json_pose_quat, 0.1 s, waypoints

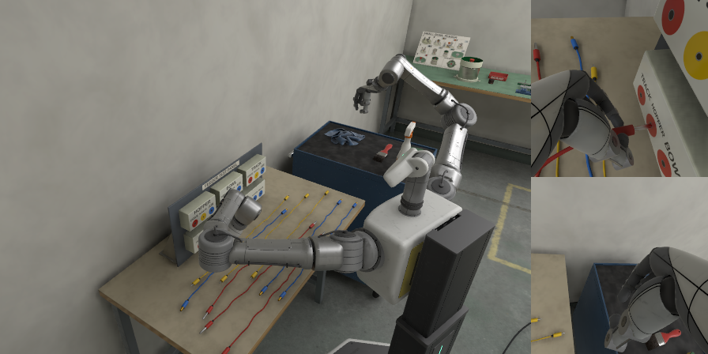R 595 -353 463, 5 16 -99, 96 -29 0, 9, tips 17 32 122, 18 69 124, 6 47 80, -10 43 72. L 608 392 81, 63 -4 -77, 36 -87 34, 2, tips 18 -37 122, 19 -62 124, 7 -49 67, -12 -47 60. Base. Camera -469 951 1171, 67 -50 -54, -59 -80 1
{"right": {"position": [0.595, -0.353, 0.463], "rotation": [0.051, -0.801, -0.592, -0.070], "gripper": 0.009, "thumb": [0.017, 0.032, 0.122], "index": [0.018, 0.069, 0.124], "middle": [0.006, 0.047, 0.080], "ring": [-0.010, 0.043, 0.072]}, "left": {"position": [0.608, 0.392, 0.081], "rotation": [0.106, 0.911, 0.237, 0.321], "gripper": 0.002, "thumb": [0.018, -0.037, 0.122], "index": [0.019, -0.062, 0.124], "middle": [0.007, -0.049, 0.067], "ring": [-0.012, -0.047, 0.060]}, "base": [0.000, 0.000, 0.000]}

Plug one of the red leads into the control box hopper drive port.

{"right": {"thumb": [0.016, 0.032, 0.122], "index": [0.018, 0.069, 0.123], "middle": [0.006, 0.047, 0.081]}, "left": {"rotation": [0.108, 0.913, 0.232, 0.316], "gripper": 0.000, "thumb": [0.017, -0.043, 0.120], "index": [0.020, -0.057, 0.122], "middle": [0.007, -0.049, 0.068]}}
